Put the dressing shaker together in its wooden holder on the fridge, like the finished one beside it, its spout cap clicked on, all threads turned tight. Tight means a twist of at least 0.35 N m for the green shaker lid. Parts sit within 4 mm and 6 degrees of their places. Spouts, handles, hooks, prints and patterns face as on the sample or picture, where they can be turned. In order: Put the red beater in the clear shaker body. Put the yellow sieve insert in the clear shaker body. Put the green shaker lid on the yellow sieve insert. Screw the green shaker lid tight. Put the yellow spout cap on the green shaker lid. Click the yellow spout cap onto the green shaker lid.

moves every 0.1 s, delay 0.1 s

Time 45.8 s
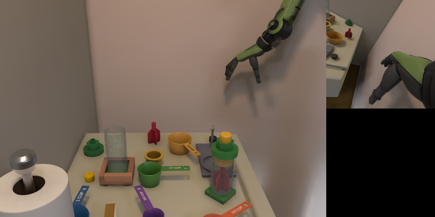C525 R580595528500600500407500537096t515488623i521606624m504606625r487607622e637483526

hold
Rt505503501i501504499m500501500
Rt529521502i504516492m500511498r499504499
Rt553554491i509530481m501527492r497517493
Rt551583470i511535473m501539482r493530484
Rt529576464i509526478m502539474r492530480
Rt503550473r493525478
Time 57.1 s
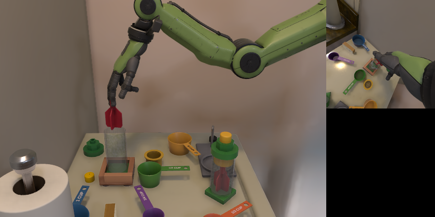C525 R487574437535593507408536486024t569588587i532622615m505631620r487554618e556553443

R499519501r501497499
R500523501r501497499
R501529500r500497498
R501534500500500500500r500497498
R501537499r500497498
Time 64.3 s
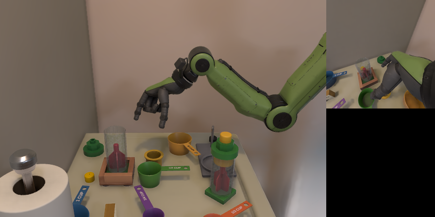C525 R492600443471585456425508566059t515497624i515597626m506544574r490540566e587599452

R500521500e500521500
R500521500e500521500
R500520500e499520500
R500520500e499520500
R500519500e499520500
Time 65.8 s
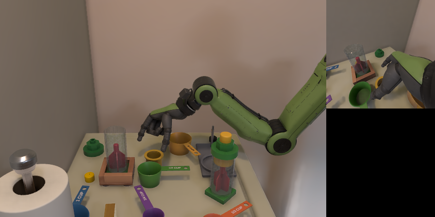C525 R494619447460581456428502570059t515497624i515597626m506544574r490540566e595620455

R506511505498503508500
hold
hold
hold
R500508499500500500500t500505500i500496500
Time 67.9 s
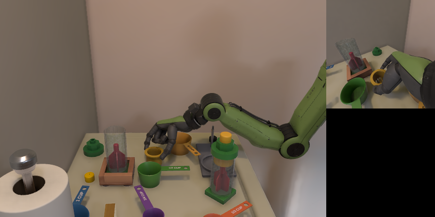C525 R496624448454577456430499571036t515512624i515582625m506544567r490541558e599622456

R494450506505499495500
R491445505505499495500m500501498r500501499
R486444500505496495500
R480447494505493495500
R472455484506489495500
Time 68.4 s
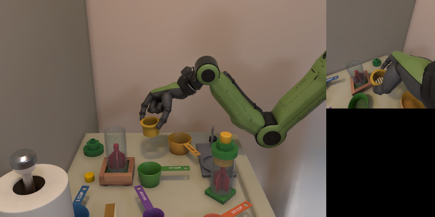C525 R491596450463585462427499568036t515512624i515582625m506545563r490542556e576608456

R465465476506486495500
R461481471506484495500
R461495471506485496500
R468505477505488498500
R477508485503492499500
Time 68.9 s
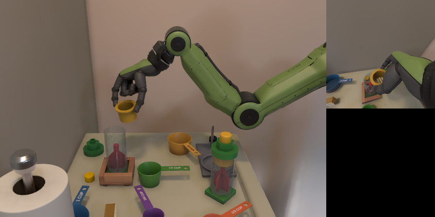C525 R473585437481591464412500547036t515512624i515582625m506545563r490542556e559589446

R488507493
R496503497500499501500
hold
hold
R499504498
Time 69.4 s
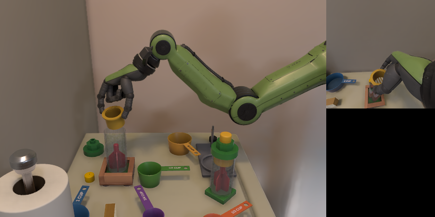C525 R468587434483592465409499542036t515512624i515582625m506545563r490542556e558587444

R498508496500499500500
R499509496
R499507497500499500500
R499505497
R499503497
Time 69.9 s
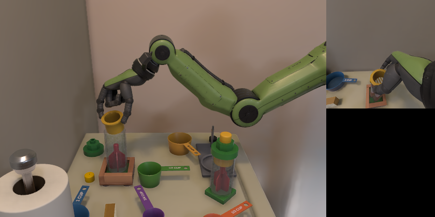C525 R468590432483592465409499541036t515512624i515582625m506545563r490542556e559589443

R499503498499501500500
R500503500497503501500
R502503502494507504500t502510500r500501500
R503502503491510506500
R503502504490511506500
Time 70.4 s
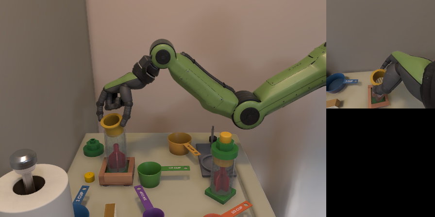C525 R468592432477589460412499547036t516512624i515582625m506545563r490543556e562593444

R503503504490510506500
R503506503491509506500
R503508503492507506500t500509499
R502510503495505504500
R502513502497503502500
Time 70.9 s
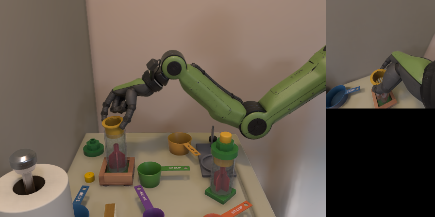C525 R469594433461578451421499561036t516512625i515582625m506545563r490543556e568601445

R501514501
R500515500
R500509500
Rt499509499
R500502500500500500500
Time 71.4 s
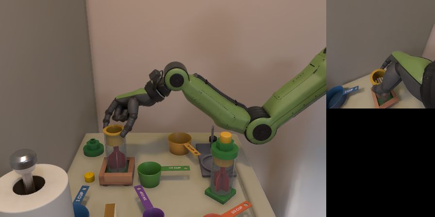C525 R469600434459577450422499562036t517512624i515582625m506545563r490543556e571603445

hold
Rt498506500i500493500
Rt499502500i500498500
Rt500499500i500501500
Rt500498500i500502500
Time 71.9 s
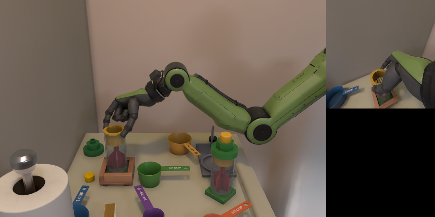C525 R469600434459577450422499562037t517512624i515582625m506545563r490543556e571604445

Rt500497500i500503500
Rt500496500i500504500
Rt499493500i500506500m500499505r500498504
Rm500500506r500499505
Rm500500506r500499505
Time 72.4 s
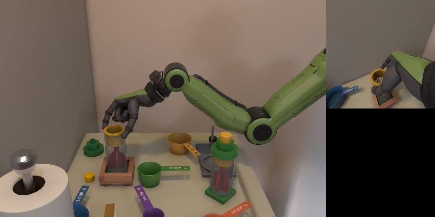C525 R469601434460577450422499562046t516506624i515589625m506544566r490542558e571604445

Rt499499500m500500506r500499505
Rm500499505r500499504
Rr500499504
R500498500m500500502
R500488500
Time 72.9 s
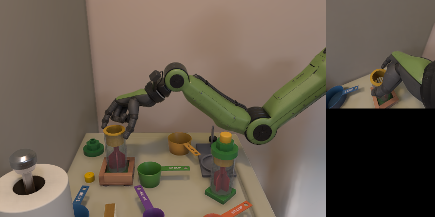C525 R469600434459577450422499562048t515503624i515590625m506543573r490541565e571604445

R499477501502499499500
R496474505508495496500
R492479510515490492500
R491485513519486491500
R492490514520485492500
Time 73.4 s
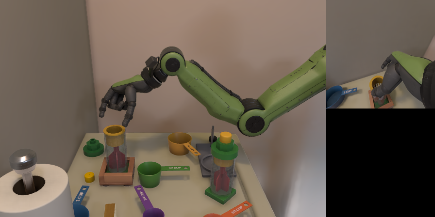C525 R467591436468584457417497556048t515503624i515590625m506544574r490541566e564595446

R493494514520484494500
R494497514519483496500
R493502514519483498500
R491506514519482500500
R489511514519482501500
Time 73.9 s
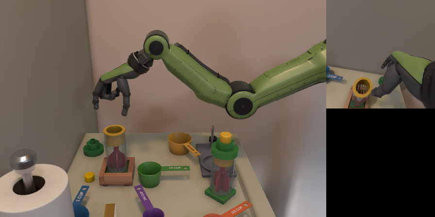C525 R464590445486598487403489523048t515503624i515590625m506544574r490541566e556584450

R488513513519482503500
R488516512519483504500
R488519511519483505500
R487522511520483506500
R486523511520484507500
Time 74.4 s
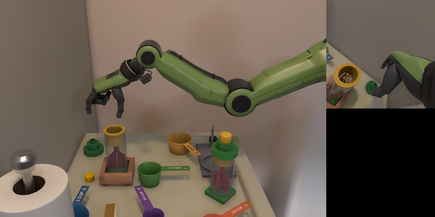C525 R458597452481597514402482490048t515504624i515590625m506544574r490541566e557584451

R486525511520485507500
R487525511521485507500
R488527511521486506500
R489528512521487506500
R490528512522487505500
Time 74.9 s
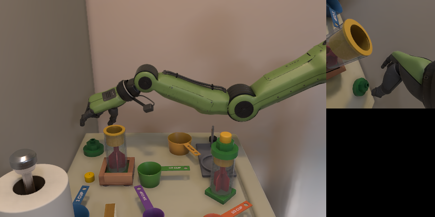C525 R449611460460581543414483453048t515504624i515590625m506544574r490541566e560589452

R491528512523487504500
R492526512522488503500
R494523511519490502500
R497513506511494501500
R499504502
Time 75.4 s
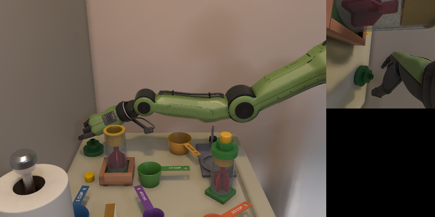C525 R444623467446560559425498433048t515504624i515590625m506544574r490541566e560589453

hold
hold
R500508499500500500500t500504500i500495500
R500516499t500512500i500487500
R501520499i500487500
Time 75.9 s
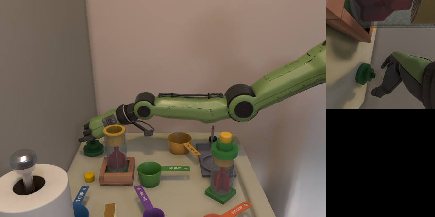C525 R444626467445558560427501432045t515505624i515588625m506544574r490541566e559589453

R500517500t500511500i500488500
R500510500t500509500i500495500
R500503499t500508500i500495500
R501501499500500500500t500498500i500498500
Rt501501499i501493499m500500498r500500498
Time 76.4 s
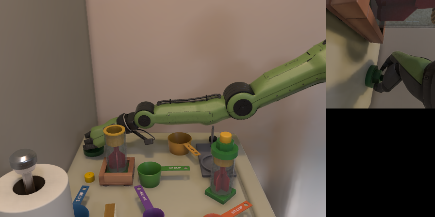C525 R444632467444558560427500432026t515518625i515575625m506544574r490541566e558587453

Rt501504499i501491499m500500497r500500497
Rt501506499m500500497
Rt501509499i501491499m500500497r500500497
Rt501510499m500500497r500500497
Rm500500497
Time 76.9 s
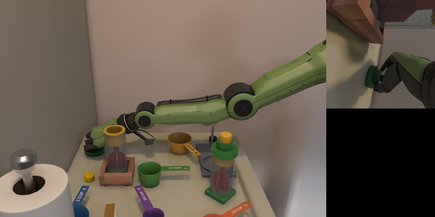C525 R444632467444557560427500432026t515517624i515572625m506544570r490541562e559588453

Rm500500497r500501497
R500498500
R499489500m500500497r500501497
R500476500
R504460498m500500497r500501498
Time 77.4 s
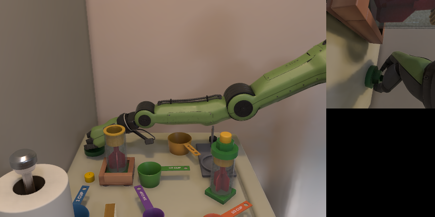C525 R444629467445558560427500432026t515517624i515573625m506544566r490542558e560589453

R510450496
R514443492
R517443487500499500500m500501499r500501499
R520444481500497500500
R523448475500496500500
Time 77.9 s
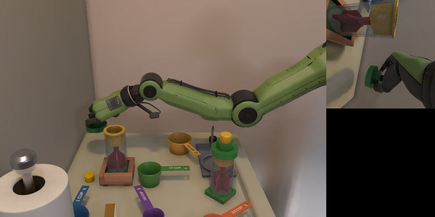C525 R451602462444558559428500431026t515517624i515573625m506544563r490543556e563594451

R525457466500494500500
R526468458500491500500
R527485453500490500500
R525500453500489500500
R520508461500491500500
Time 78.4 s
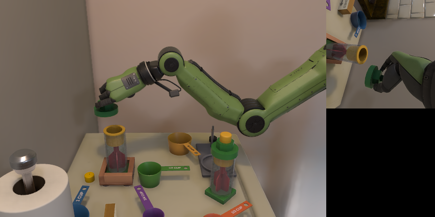C525 R464586442436558550438500421026t515517624i515573625m506545563r490544556e567599439

R515509473500493500500
R508506486
hold
hold
hold
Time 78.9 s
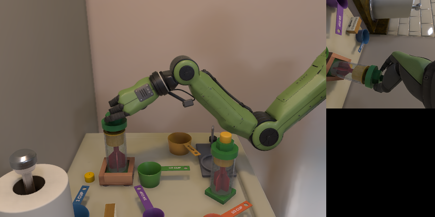C525 R469589432432558545445500417026t515517624i515573625m506545563r490544556e571602435

hold
hold
R500499499
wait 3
R500504500
R500507501
R500509501
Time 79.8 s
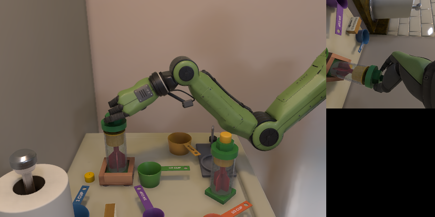C525 R469590432432558545445500417026t515517624i515573625m506545563r490544556e571603434

R500509500
R500510500
R501509500
R501505500
hold
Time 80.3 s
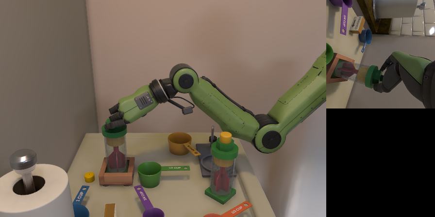C525 R469594432432557545445500417026t515517624i515573625m506545563r490544556e573604435

hold
R498500500493505490500t502515498i502486497r500499501
R496498501485511480500t503521496i503480495
R494497502478518475500
R494497502475525475500t504522495i503479494r500500499
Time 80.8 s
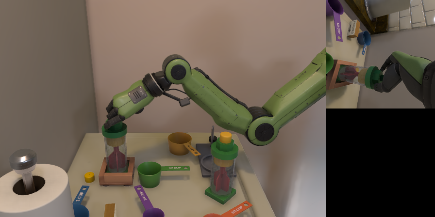C525 R469594432454579541433499426025t514518624i515571625m506545563r490543557e564595436

R495498503473530477500i502480495
R495499503473534482500
R496499504473536487500
R498500504474538491500
R499501504473538496500
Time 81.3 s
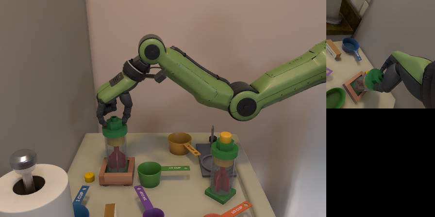C525 R468594433498600508402500480024t514519624i514572625m506545563r490543555e555581441

R500501504473539500500
R502502504472538503500
R503503504471537507500
R504504503470534512500t505520496i503479495
R505505503470531516500
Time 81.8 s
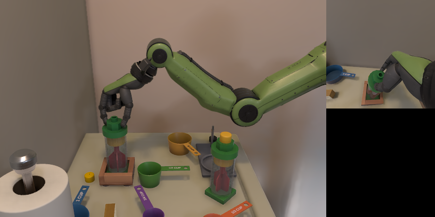C525 R469594434480590462411500546024t514520624i514572625m506545563r490543555e561592445

R505505502473524518500
R505505501478517518500
R503503500487509511500
R501502499495503504500
hold
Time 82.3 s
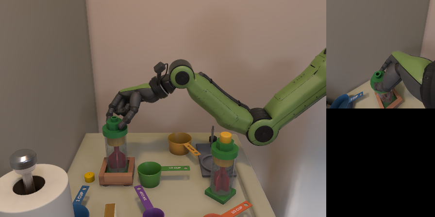C525 R469594434450568446427501568023t516520624i515571625m506545563r490543555e573605446

hold
Rt502515497i502484496
R500501498501499499500t501505499i501495499
R498500497509494493500t500499500i500501500
R496498496517487487500t500498500i500502500
R495497495526477483500t499497500i500503500
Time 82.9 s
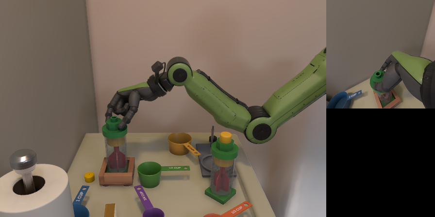C525 R469595434462578451421500562026t517518624i515574625m506545563r490543555e568600445

R494497495531469482500t499496500i500504500
R495496495533463486500t499493500i500507500m500499505r500498505
R497497495532459491500t499495500m500498507r500497506
R499498495532457497500t499498500i500503500m500498508r500497507
R501499495531456502500m500500506r500500506
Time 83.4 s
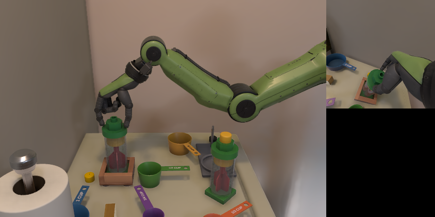C525 R468594433499599490400500506035t516512624i515581625m506543568r490540560e557584443

R502500494530457507500t500501500m500501504
R504501495530458511500t500501500r500501503
R505503496530461517500
R506504497529465522500m500500501
R506504498525474523500
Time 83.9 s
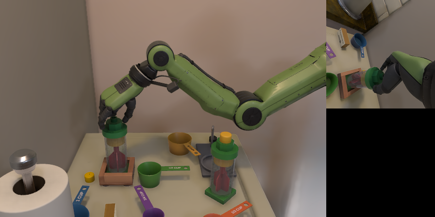C525 R469595432462584538428499431035t515513624i515581625m506544574r490541566e562593437

R505503499520482520500
R502502500511491512500
R500501500504497504500
hold
R500500500500500500500
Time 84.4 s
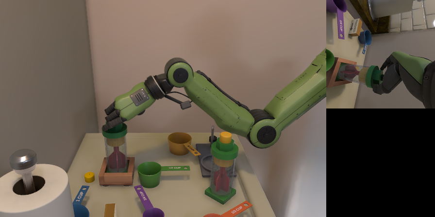C525 R469595432440567544441500419035t515513624i515581625m506544574r490541566e569601436

hold
Rt500504500i501496500
Rt500507500i501492500
Rt500506500i501494500m500500499
R500500500500500499500t500502500i500498500m499500500
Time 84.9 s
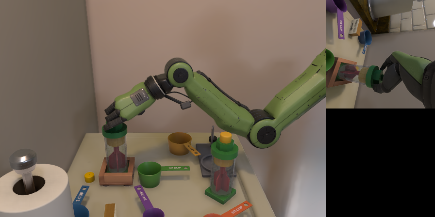C525 R469595432440567544441500420026t515518624i515575625m506544574r490541566e570601436

R500500500498502497500t500499500i500498500
R498499501491507490500t500507499i500492499m500500499r500500499
R496497501484514483500t501515498i501484497m501500497r500500497
R494496502477523478500t501520496i502480495
R494496503473531478500m500500497r500500497
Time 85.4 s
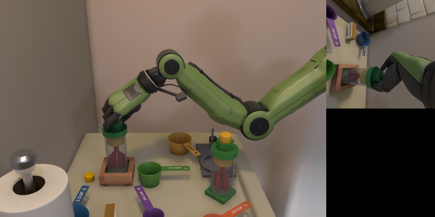C525 R469595432466587537426499433023t515520624i515571625m507544571r490541564e561591438

R495496503471537482500t502521495i502480495m500500497r500500497
R497497504471540487500m500500497
R499498504471541492500m500500497r500500497
R500498504471542496500t504521495m500500497r500501497
R501499504470542501500
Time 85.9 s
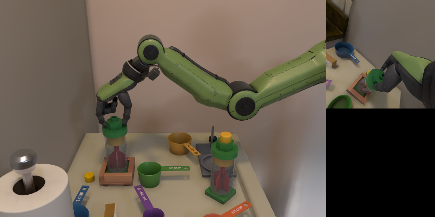C525 R468594433500600500400500492022t513520624i515571625m507544567r490541560e556582441

R503500504469541506500m500500497r500501497
R505501503468538512500
R506502503468534516500
R506503503470527518500t505520496m500501498r500501499
R505503502475520518500
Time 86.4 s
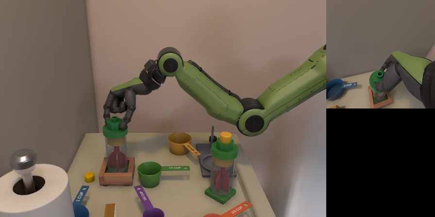C525 R469595434467582454418499558022t513521624i514572625m507544564r490542556e565596445

R503501500485511512500
hold
hold
R500500499
hold
